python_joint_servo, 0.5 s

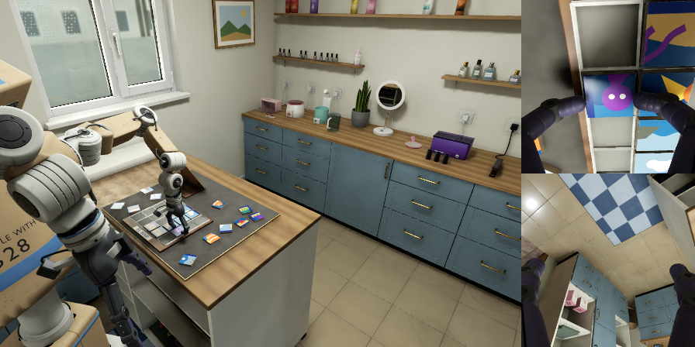R joints 130 17 -97 89 -84 25 51, 439 -133 1249, 27 11 -96, -39 92 0, 126, tips 0 -74 146, 0 74 147. L joints 70 91 -110 120 -53 -19 82, 175 481 873, 0 0 -100, -86 51 0, 44, tips 0 32 133, 0 -29 131. Torso joints 595. Base. Camera 703 -439 1675, -18 86 -47, 98 20 0
right.servo_j([2.264, 0.300, -1.694, 1.557, -1.463, 0.429, 0.891])
right.gripper.move(0.126)
right.move_thumb(0.000, -0.074, 0.146)
right.move_index(0.000, 0.074, 0.147)
left.servo_j([1.221, 1.589, -1.921, 2.095, -0.929, -0.325, 1.434])
left.gripper.move(0.044)
left.move_thumb(0.000, 0.032, 0.133)
left.move_index(0.000, -0.029, 0.131)
torso.move(0.595)
base.move(0.000, 0.000, 0.000)

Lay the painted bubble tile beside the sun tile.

left.servo_j([1.242, 1.586, -1.892, 2.127, -0.988, -0.323, 1.433])
left.gripper.move(0.053)
left.move_thumb(0.000, 0.034, 0.134)
left.move_index(0.000, -0.035, 0.133)
